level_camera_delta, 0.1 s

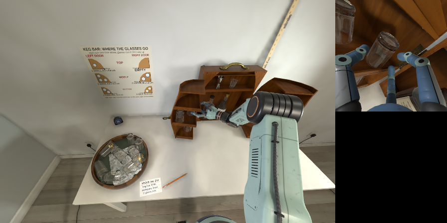R 221 553 629, -71 21 67, 67 -8 74, 58, tips 0 -62 147, 21 13 147, -21 13 147. Base. Head -3 43. Camera 784, 0 68 73, 100 0 0

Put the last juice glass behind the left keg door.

R530503468500499499499t500500500i500500500m500500500 B500500500
